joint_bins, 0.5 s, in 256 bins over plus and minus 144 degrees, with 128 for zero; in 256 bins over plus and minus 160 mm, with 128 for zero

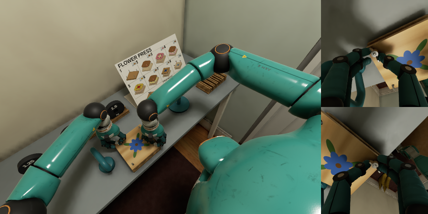R joints 99 20 -89 91 -90 74 41, 381 75 869, 0 0 -100, -64 -77 0, 13, tips 0 -16 146, 12 14 147, -12 15 147. L joints 70 57 -63 97 -101 86 -59, 481 224 868, 0 1 -100, -37 -93 -1, 13, tips 0 16 146, 12 -15 146, -12 -14 147. Torso joints 479. Base. Camera 99 184 1483, 55 -30 -78, -56 -83 -7

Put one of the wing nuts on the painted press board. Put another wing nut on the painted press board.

129 128 130 128 129 130 84 25 128 128 128 128 128 128 128 128 128 128 128 131 128 128 131 173 24 128 128 128 128 128 128 128 128 128 128 128 128 128
